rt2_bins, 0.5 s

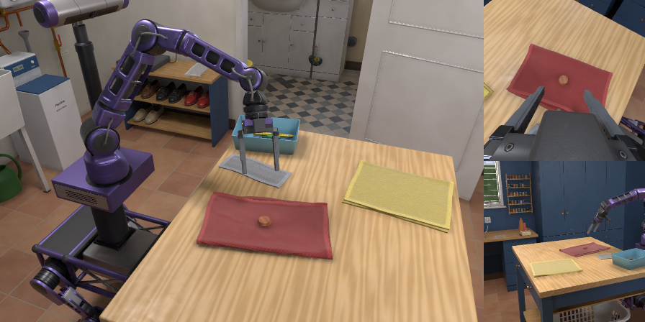R 579 -15 1020, 26 -46 -85, -88 -48 0, 80. Camera 837 -842 1626, -29 78 -56, 94 35 0

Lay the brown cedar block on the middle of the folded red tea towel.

1 128 128 128 128 128 128 0
